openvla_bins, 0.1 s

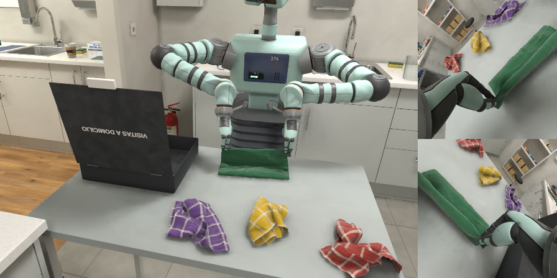R 62 30 1154, 1 81 58, -9 58 -81, 0, tips 12 35 106, 14 45 106, 5 38 53. L 276 40 1138, 1 81 58, 8 -58 81, 0, tips 13 -31 105, 15 -42 105, 5 -38 53. Base. Camera 598, 1 -90 -43

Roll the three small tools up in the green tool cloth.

127 130 123 133 128 128 1 128 128 128 128 128 128 128 128 128 127 129 123 133 129 128 1 128 128 128 128 128 128 128 128 128 128 128 128
